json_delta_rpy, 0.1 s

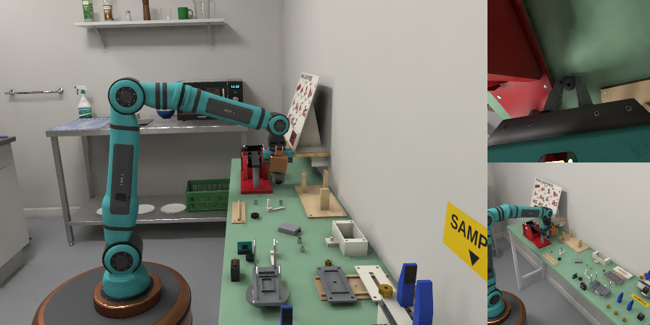R 635 229 24, 3 1 -100, 98 18 3, 25. Camera 761 -1204 490, -17 95 -26, 98 17 -3

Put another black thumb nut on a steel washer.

{"arm": {"position": {"x": -2.0, "y": 0.6, "z": 16.4}, "rotation": {"roll": 0.0, "pitch": 0.0, "yaw": 0.7}, "grip": 0.00}}
